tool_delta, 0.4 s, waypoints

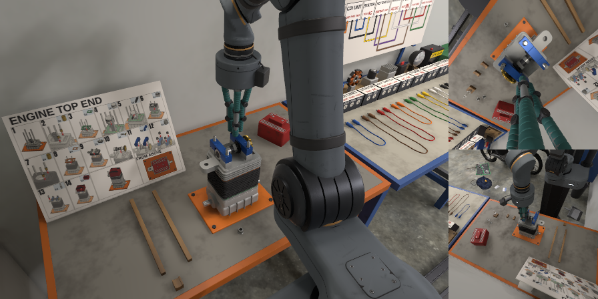R 38 446 612, 1 100 1, -87 1 -49, 11. Base. Camera 684, 1 65 76, 100 -2 0

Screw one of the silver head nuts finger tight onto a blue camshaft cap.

R500501500500500500511 B500500500
